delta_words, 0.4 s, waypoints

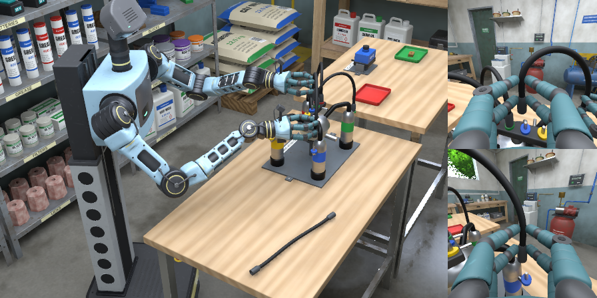R 258 940 1596, 100 0 9, 9 0 -100, 6, tips 19 -10 132, 19 12 131, -19 12 130, -19 -13 130. L 272 871 1766, 93 0 -36, -36 0 -93, 6, tips 19 10 132, 19 -12 131, -19 -13 130, -19 12 130. Base. Camera 1179, -2 54 84, 100 5 0

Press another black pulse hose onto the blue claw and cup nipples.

R left 1 down 8 near 3 tipaway 0 close 6t500542464i500448440m500451447r500549446 L down 7 near 3 tipaway 0 close 6t500458464i500552440m500550446r500450445 B500500500
